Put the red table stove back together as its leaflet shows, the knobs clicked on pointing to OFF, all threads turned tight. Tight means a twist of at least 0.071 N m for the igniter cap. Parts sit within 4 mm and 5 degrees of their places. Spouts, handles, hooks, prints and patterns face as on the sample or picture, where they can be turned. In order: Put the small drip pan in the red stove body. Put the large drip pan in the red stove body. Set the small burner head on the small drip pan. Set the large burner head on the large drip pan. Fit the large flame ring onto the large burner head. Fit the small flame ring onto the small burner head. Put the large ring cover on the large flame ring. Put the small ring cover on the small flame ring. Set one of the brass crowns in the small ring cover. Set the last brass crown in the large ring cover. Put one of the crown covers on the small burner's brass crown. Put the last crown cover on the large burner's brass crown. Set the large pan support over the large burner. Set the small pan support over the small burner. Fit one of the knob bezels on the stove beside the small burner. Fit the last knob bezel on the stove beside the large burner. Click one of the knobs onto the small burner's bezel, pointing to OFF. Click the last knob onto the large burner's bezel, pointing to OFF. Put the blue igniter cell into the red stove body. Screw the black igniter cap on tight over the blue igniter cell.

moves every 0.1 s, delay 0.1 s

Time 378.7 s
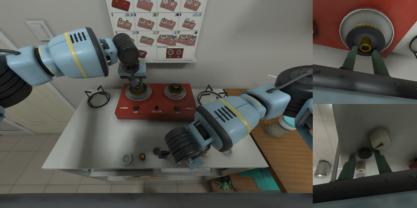C549 R539617285541590517462500592044e585542298 L473586360500594534400501498035e412532295 E500550

hold
hold
R500500500500500500479 L500500500500500500508
hold
hold
hold
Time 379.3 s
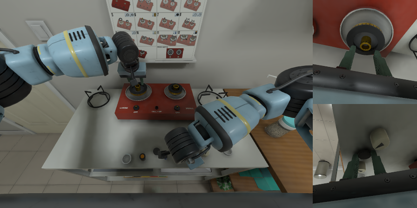C549 R539617285541590517462500592029e585542298 L473585360500594534400501498043e412532295 E500550

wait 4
R500497501 L498500498
R500492503 L494498494
R498487509500498500500 L488498489500499500500
R497484518500495500500 L482500484500498500500
R496481527500491499500 L479504476500497500500
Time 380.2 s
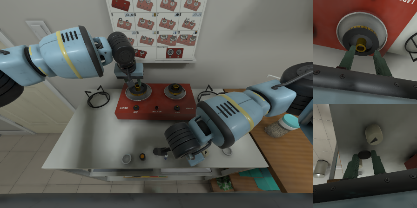C549 R538613288540590517459500591029e585539298 L469585356500594534400501497043e408532293 E500550

R495479535500486500500 L477507468500497500500e468498485
R494479540500483500500 L480510461500497500500e469498484
R493479542500483500500 L485512456500496500500
R493479542500482500500 L492515453499496500500
R493479543501482500500 L501515452499496500500
